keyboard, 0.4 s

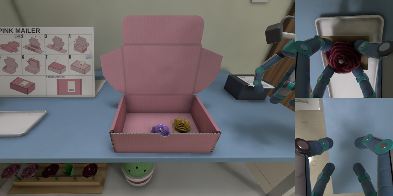R 280 134 231, -12 99 4, 72 6 69, 45, tips 0 -29 123, 29 0 123, 0 29 123, -29 0 123. L -554 234 298, -9 97 -23, -68 11 73, 44, tips 0 28 123, 30 0 123, 0 -29 122, -24 0 122. Base. Head 0 32. Camera 287, 0 53 85, 100 0 0

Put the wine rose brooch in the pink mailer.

L> d10 r32 w8 k2 j1 x15
